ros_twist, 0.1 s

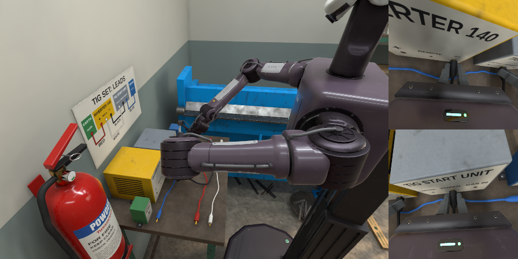R 611 -103 43, 54 29 -79, 25 -95 -17, 17. L 567 59 43, 62 -4 -79, 23 -94 24, 17. Base. Camera 182 605 756, 34 -75 -57, -91 -41 -1

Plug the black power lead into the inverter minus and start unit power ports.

right_twist: {linear: {x: 0.025, y: 0.003, z: -0.001}, angular: {x: -0.01, y: -0.05, z: -0.01}}
right_gripper: {position: 0.000}
left_twist: {linear: {x: 0.032, y: 0.002, z: -0.002}, angular: {x: 0.02, y: -0.01, z: 0.03}}
left_gripper: {position: 0.000}
cmd_vel: {linear: {x: 0.000, y: 0.000}, angular: {z: 0.00}}
